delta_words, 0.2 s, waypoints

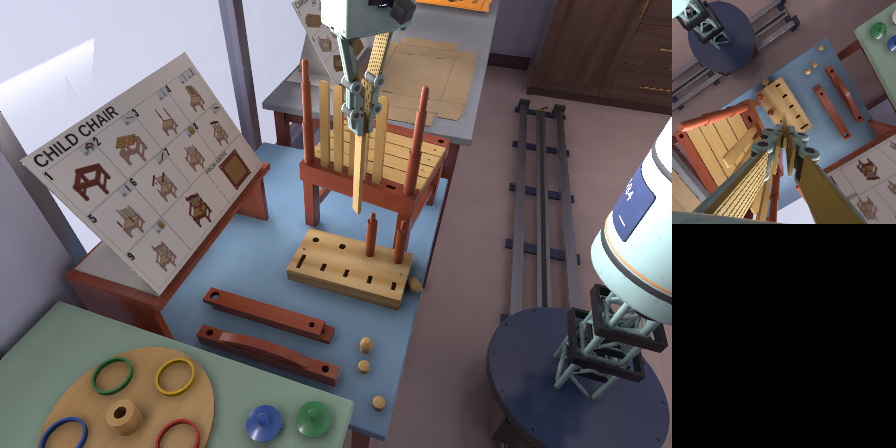R 47 387 669, 0 100 0, -87 0 -50, 7. Base. Camera 819, 0 70 72, 100 0 0

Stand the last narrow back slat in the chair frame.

R right 23 up 21 away 16 ccw 9 close 7 B500500500
